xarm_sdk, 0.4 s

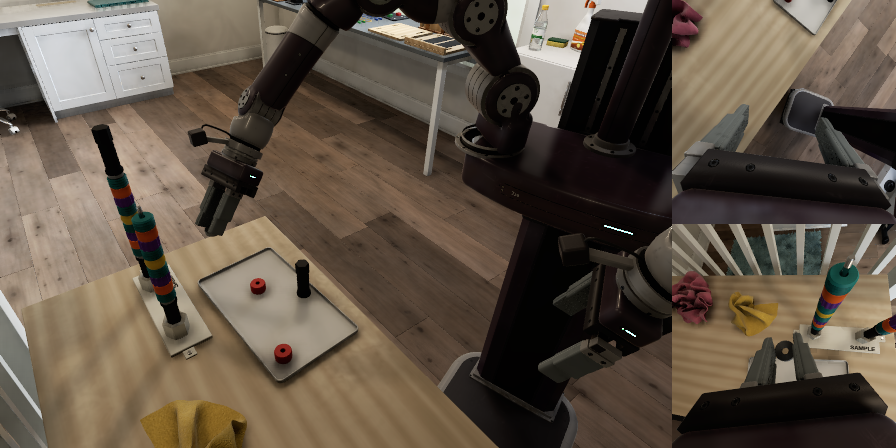R 506 -504 291, 64 -2 -77, -4 -100 -1, 27. L 420 60 327, -5 -40 -92, -98 -16 12, 94. Base. Camera 873 60 763, -63 -49 -60, -61 79 0
right.set_servo_cartesian([506.4, -504.2, 291.1, -179.1, -39.9, -3.1])
right.set_gripper_position(240)
left.set_servo_cartesian([420.4, 59.8, 327.0, 172.5, -22.5, -77.9])
left.set_gripper_position(850)
base.move(0.0, 0.0, 0.0)

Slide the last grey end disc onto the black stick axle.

right.set_servo_cartesian([536.5, -562.5, 348.4, -179.7, -39.9, -16.9])
right.set_gripper_position(3)
left.set_servo_cartesian([420.4, 59.7, 327.0, 172.5, -22.5, -77.9])
base.move(-0.2, -0.1, 0.0)
